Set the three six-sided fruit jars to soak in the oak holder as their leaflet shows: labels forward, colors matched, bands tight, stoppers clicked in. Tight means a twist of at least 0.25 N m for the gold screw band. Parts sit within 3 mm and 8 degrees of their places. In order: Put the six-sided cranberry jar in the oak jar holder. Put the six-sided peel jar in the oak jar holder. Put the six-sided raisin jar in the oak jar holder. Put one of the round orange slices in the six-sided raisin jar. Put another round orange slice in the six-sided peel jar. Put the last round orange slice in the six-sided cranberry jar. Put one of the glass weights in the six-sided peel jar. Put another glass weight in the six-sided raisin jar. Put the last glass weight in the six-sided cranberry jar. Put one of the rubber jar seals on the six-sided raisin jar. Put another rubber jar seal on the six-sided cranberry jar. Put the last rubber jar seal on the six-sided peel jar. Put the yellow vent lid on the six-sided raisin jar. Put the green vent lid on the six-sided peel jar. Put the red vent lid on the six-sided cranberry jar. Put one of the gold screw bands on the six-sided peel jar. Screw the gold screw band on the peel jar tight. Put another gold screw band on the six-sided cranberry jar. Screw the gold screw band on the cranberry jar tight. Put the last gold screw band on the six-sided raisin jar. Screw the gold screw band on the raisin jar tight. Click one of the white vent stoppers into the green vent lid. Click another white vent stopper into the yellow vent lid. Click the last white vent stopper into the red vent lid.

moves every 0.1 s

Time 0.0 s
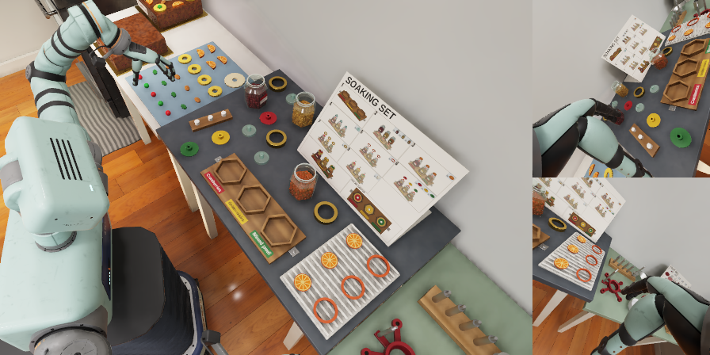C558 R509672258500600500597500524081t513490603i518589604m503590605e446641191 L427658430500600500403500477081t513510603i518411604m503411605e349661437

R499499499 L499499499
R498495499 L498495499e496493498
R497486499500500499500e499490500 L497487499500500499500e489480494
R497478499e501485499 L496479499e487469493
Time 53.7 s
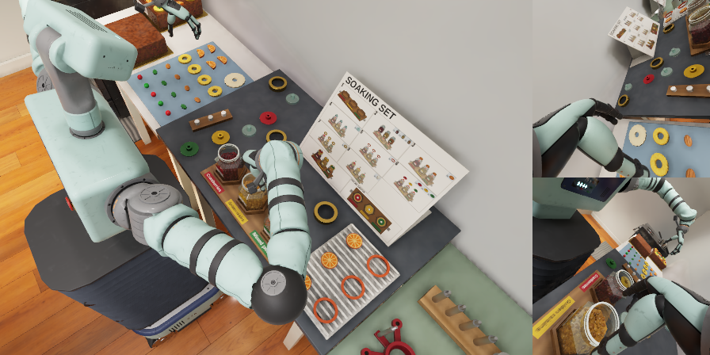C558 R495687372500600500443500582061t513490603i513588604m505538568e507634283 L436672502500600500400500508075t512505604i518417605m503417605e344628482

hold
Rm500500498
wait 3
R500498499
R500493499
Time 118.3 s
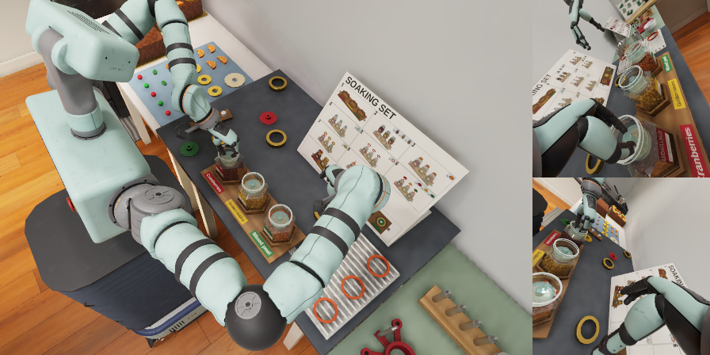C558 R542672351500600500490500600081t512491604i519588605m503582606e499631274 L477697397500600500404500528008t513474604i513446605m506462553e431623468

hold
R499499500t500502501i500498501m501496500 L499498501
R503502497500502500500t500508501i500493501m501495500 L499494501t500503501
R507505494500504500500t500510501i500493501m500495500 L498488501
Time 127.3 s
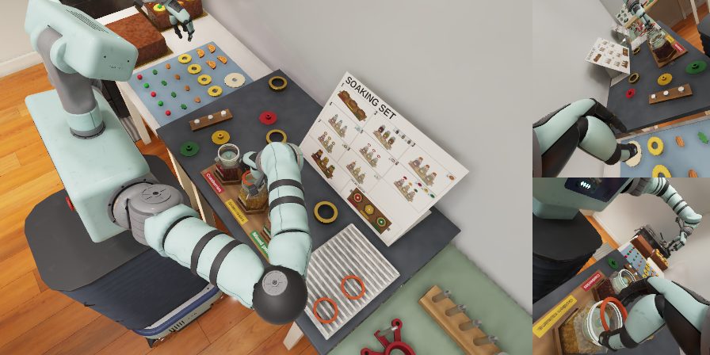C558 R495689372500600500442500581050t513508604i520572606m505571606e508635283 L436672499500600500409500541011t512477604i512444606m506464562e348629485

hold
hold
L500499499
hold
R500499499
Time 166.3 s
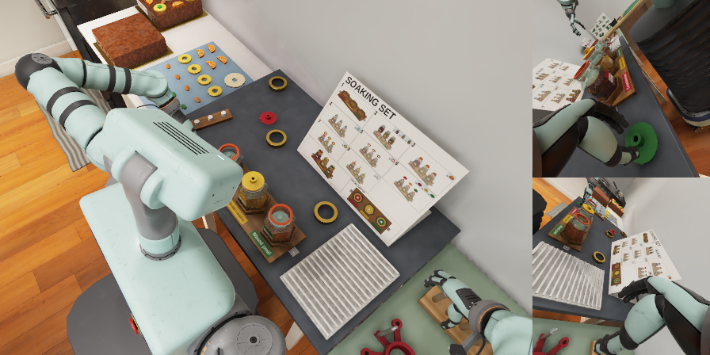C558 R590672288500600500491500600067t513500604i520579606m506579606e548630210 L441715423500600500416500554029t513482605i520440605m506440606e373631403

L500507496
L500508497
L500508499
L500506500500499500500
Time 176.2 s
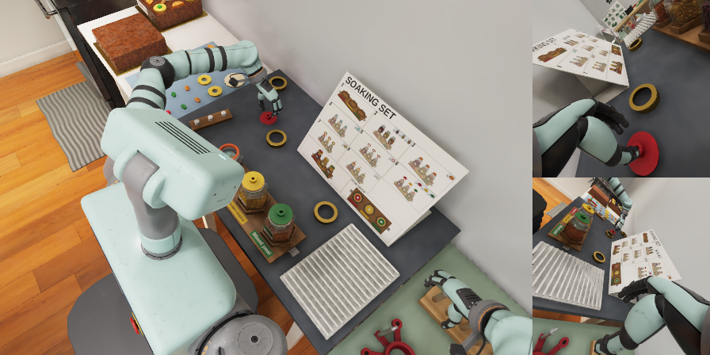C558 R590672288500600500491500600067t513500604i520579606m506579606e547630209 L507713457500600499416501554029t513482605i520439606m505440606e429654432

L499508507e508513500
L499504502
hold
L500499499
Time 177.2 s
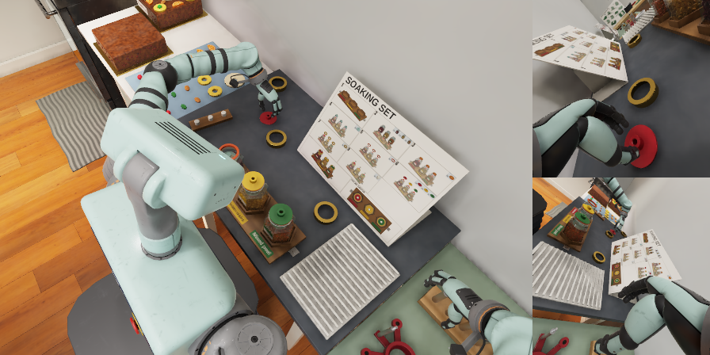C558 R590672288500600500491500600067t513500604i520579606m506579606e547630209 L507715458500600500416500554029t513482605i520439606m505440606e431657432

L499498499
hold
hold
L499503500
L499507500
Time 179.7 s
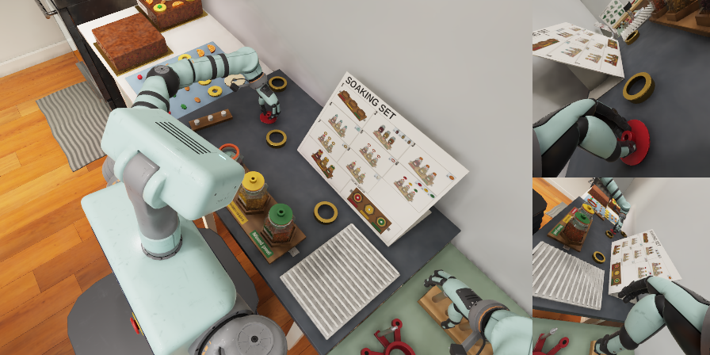C558 R590672288500600500491500600067t513500604i520579606m506579606e547630209 L507719458500600500416500554012t513474605i520449605m505449606e431661432

L498479496
L495473491500501500500t501489496m500506497
L489471480500502500500t501488496i499506498
L484472468500503500500t501486496i499507498m500507497
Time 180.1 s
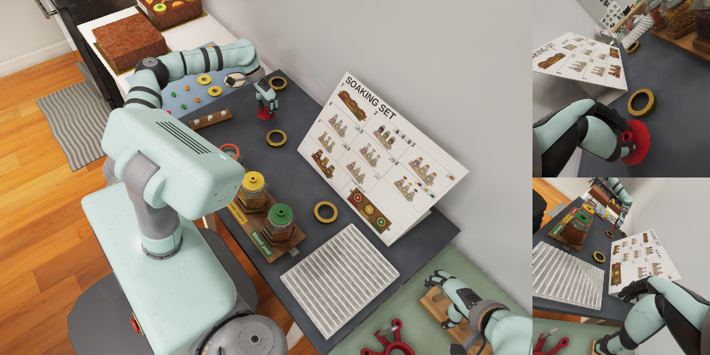C558 R591672288500600500491500600067t513500604i520579606m506579606e547630209 L504708452500600501417500555012t513474604i520449605m505449605e425656432

L480472462500504500500t501486496
L479473460499505500500
L479474459499505500500t501486495
L480474460499504500500
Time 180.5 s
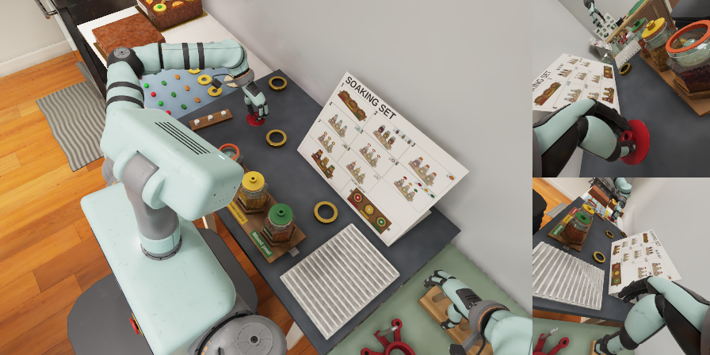C558 R590672288500600500491500600067t513500604i520579606m506579606e547630209 L495697435500600502420499561011t513473604i521449605m505449606e411646430

L480474460498504500500
L479474459498504500500
L478476458499504500500
L478479458499505500500
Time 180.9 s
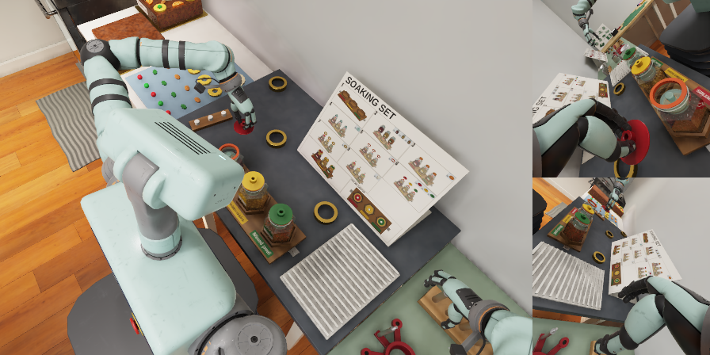C558 R590672288500600500491500600067t513500604i520579606m506579606e548630210 L487687417501600501424500565011t513473604i521449605m505449606e400637425

L479486458499505501500
L480493460499504501500
L483498466499504500500
L486501474
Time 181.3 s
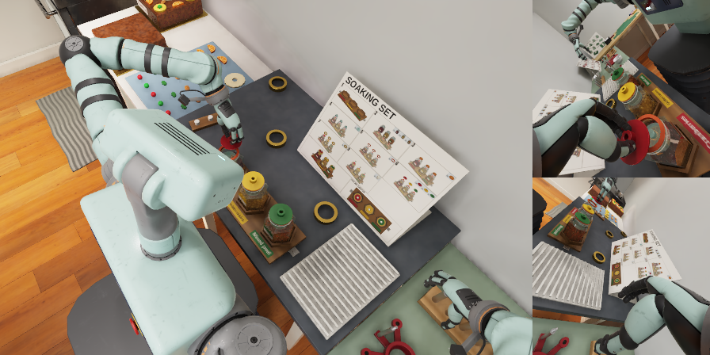C558 R590672287500600500491500600067t513500604i520579606m506579606e548630210 L479684401500600501428499569011t513473604i521449606m505449606e392630419

L491505483499502500500
L495506491
L497503496
L499500499499500500500
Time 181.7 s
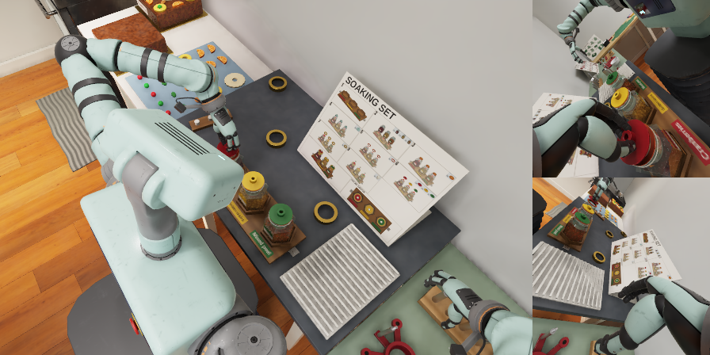C558 R591672288500600500491500600067t513500604i520579606m506579606e548630210 L477687397500600500429500570011t513473604i521449606m505449606e391629418

hold
hold
L499501499
L499503499
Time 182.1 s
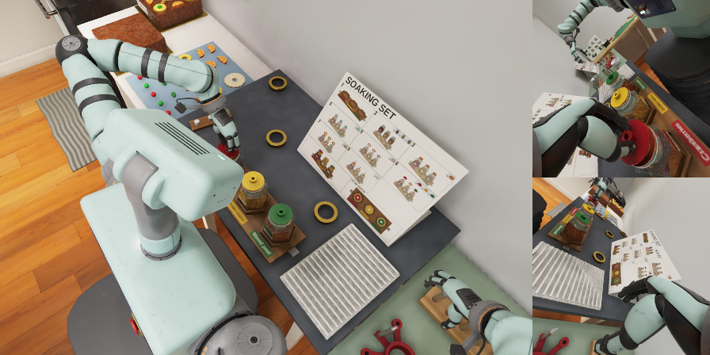C558 R590672288500600500491500600067t513500604i520579606m506579606e548630210 L477687397500600500429500570011t513473604i521449606m505449606e391629418

L499505500
L499506500
L499505500
L499503499t500490497i499506498m500506497
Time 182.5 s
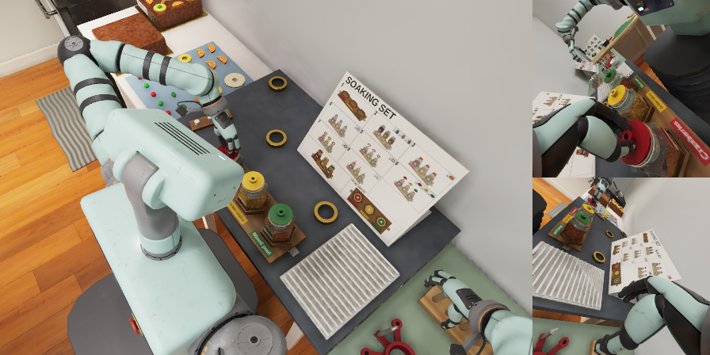C558 R590672288500600500491500600067t513500604i520579606m506579606e548630210 L477690397500600500429500570011t513473604i521449606m505449606e392630419

L499501499t500497499i500502499m500502499
Lt500501500i500499500m500499500
Lt500501500i500498500m500498500
Lt500501500i500498500m500498500
Lt500502500i500497500m500497500
Lt500505500i500493500m500493500
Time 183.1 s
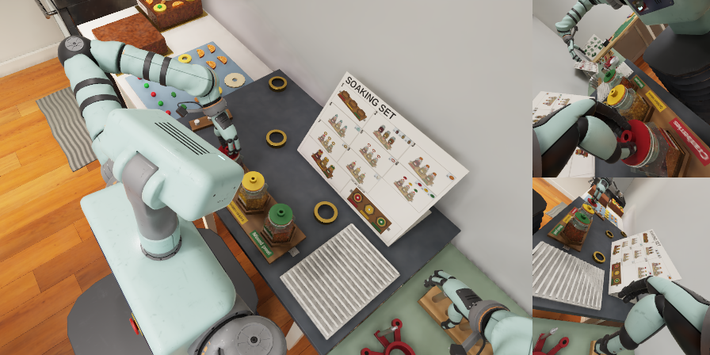C558 R590672288500600500491500600067t513500604i520579606m506579606e548630210 L477691397500600500429500570016t513476604i521447605m505447606e392630419

Lt500507500i499493500m500493500
Lt500504500i499495500
Lm500498500
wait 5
L499499500
hold
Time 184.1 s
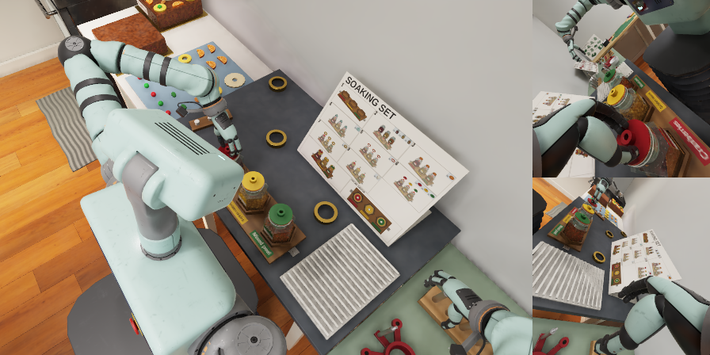C558 R590672288500600500491500600067t513500604i520579606m506579606e548630210 L477691397500600500429500570028t513481604i520440605m505440606e392630419

hold
L498493500
L499487499t500503500i500498500m500498500
L503480498t500508500i500492500m500492500
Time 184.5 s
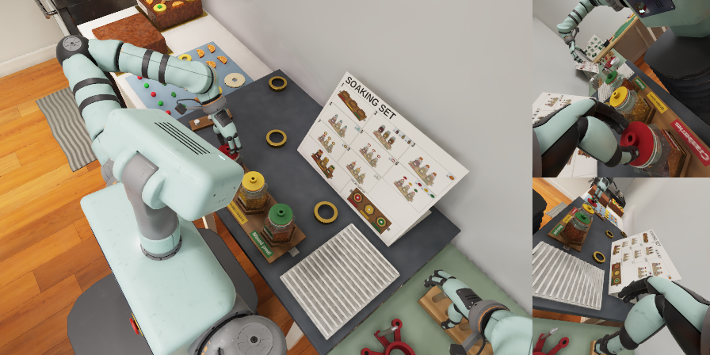C558 R590672288500600500491500600067t513500604i520579606m506579606e548630210 L477687397500600500429500570030t513482604i520439605m505439606e391630418

L508476496t500514500i500487500m500487500
L522485489t500517500i500483500m500483500
L536498482t500519500i500482500m500482500e542523527
L544506479500499500500t500513500i500488500e552524527
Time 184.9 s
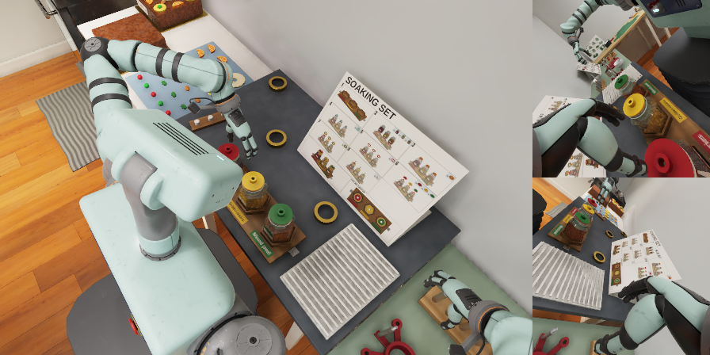C558 R590672288500600500491500600067t513500604i520579606m506579606e548630210 L489683392499600500429500570070t513502605i520418606m505420606e401635425

L545510478e555523522
L543515478
L542518478
L541520478500499499500
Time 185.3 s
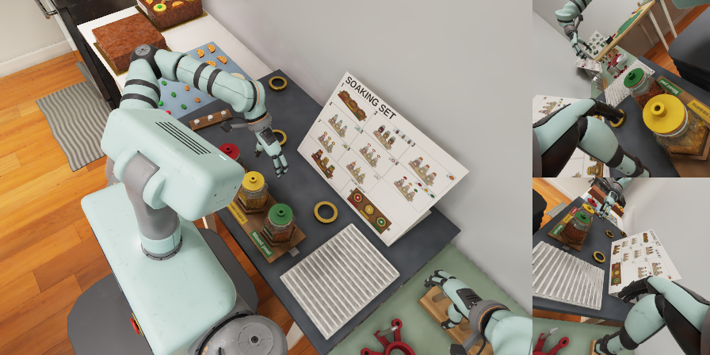C558 R591672288500600500491500600067t513500604i520579606m506579606e548630210 L509690382499600500428499570078t513506605i520416606m505416606e426645432

L541521479
L541522480500499498500
L541522480
L540522479501499499500
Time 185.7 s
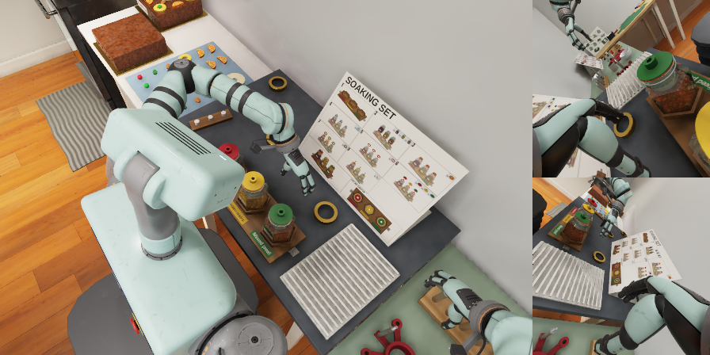C558 R591672288500600500491500600067t513500604i520579606m506579606e547630209 L527700374499600500428499569078t513506605i520416606m505416606e448654430

L540522480501499499500
L539520481
L536519482500499498500
L528518486
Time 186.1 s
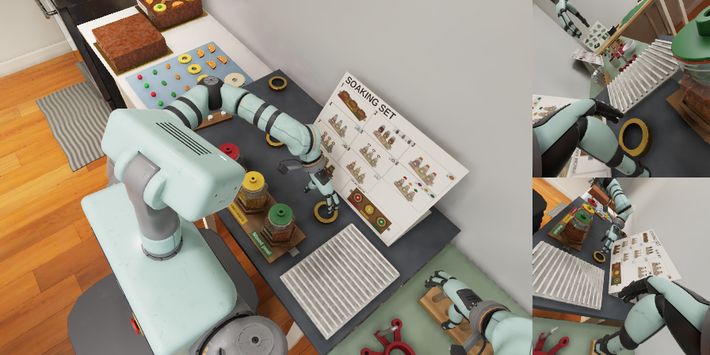C558 R591672287500600500491500600067t513500604i520579606m506579606e547630209 L544709365499600500427499568078t513506605i520416606m505416606e466661422

L520516490
L512513494
L505510497
L501505500
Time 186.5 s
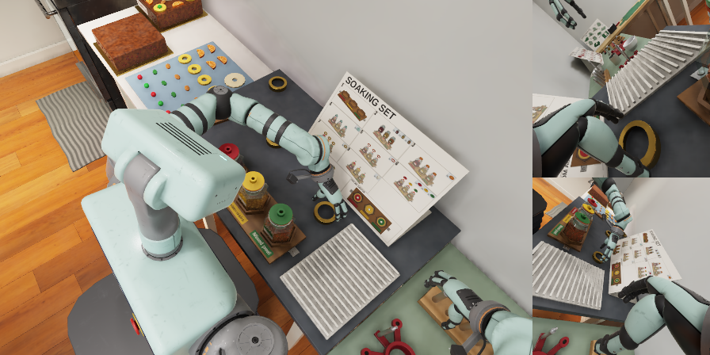C558 R591672287500600500491500600067t513500604i520579606m506579606e547630209 L549715363500600500427500568078t513506605i520416606m505416606e471666418

L499501500
hold
hold
L499504500
L500509501
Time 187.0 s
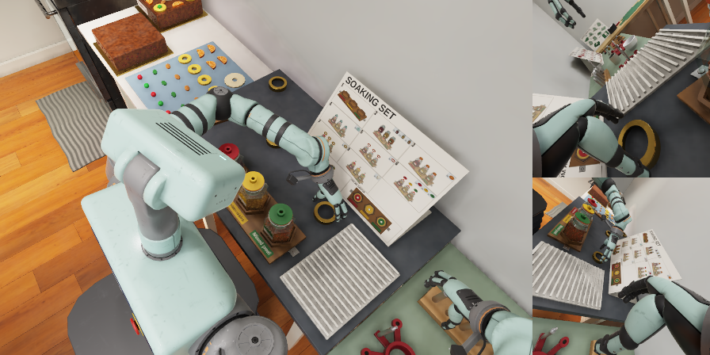C558 R591672287500600500491500600067t513500604i520579606m506579606e547630209 L550716363500600500427500568078t513506605i520416606m505416606e471667417

L499511501
L499510501
L499507500
L498504500
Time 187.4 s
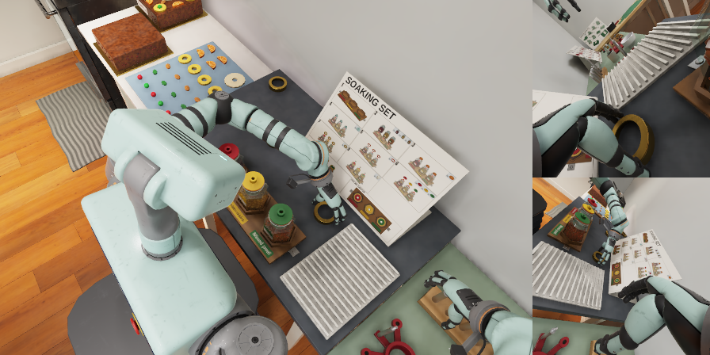C558 R591672287500600500491500600067t513500604i520579606m506579606e547630209 L550721363500600500427500568078t513506605i520416606m505416606e471670417

L498502500
hold
hold
Lt500498500i500501500m500502500
Lt500495500i500504500m500504500
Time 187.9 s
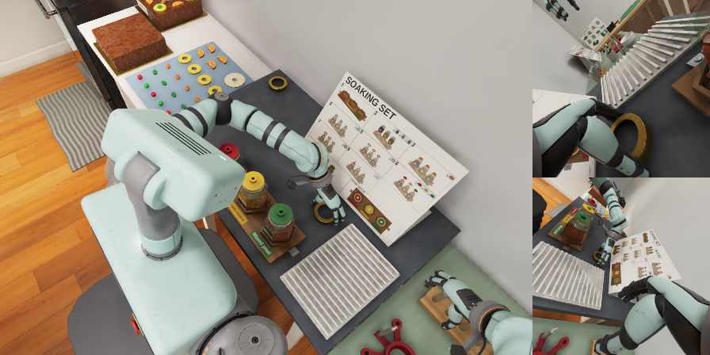C558 R591672287500600500491500600067t513500604i520579606m506579606e547630209 L550722363500600500427500568076t513505605i520417606m505416606e471670417

hold
Lt500496500i500503500m500504500
Lt500496500i500503500m500504500
Lt500496500m500504500
Lt500501500i500503500m500500499
Lt500496501i500501500m500502500
Lt500486501i500504501m500506500
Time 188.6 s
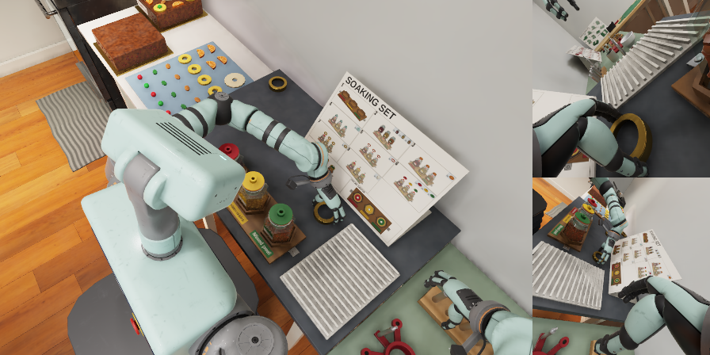C558 R591672287500600500491500600067t513500604i520579606m506579606e547630209 L550722363500600500427500568067t513501605i520422606m505421605e471670417

Lt501475499i499508500m500511499
L499498500t501475499i499510501m500511499
L499493500i499511501m500512499
L498485500500499500500i499512501m500513499
